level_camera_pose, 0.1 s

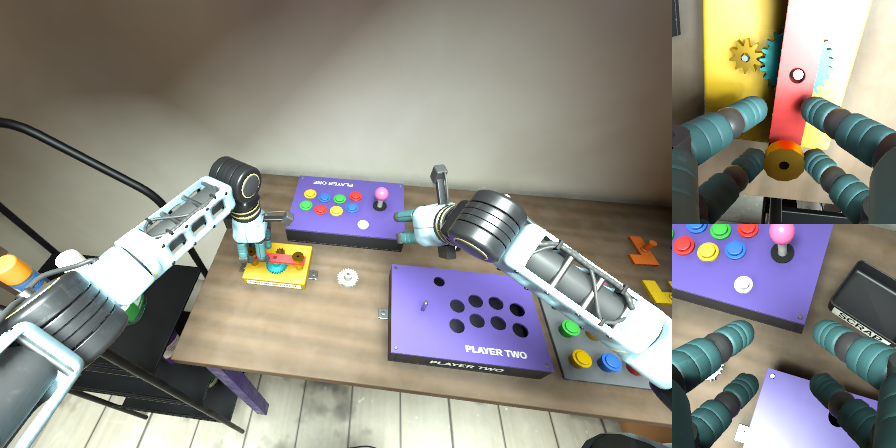R 154 463 383, -12 76 64, 98 0 18, 33, tips 19 -25 131, 19 24 131, -19 24 131, -19 -24 131. L -177 601 415, 0 100 0, 2 0 -100, 18, tips 18 17 131, 19 -17 131, -19 -19 132, -19 20 132. Base. Head -7 50. Camera 681, 0 77 64, 100 0 0
R539616346488576564598500518033t500500500i500500500m500500500r500500500 L456650354500600500502500400018t500500500i500500500m500500500r500500500 B500500500 E500500

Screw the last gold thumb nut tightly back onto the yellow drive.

R539616346488575565598500518033m500500501 L455650351500600500438500422018m500504499r500496499
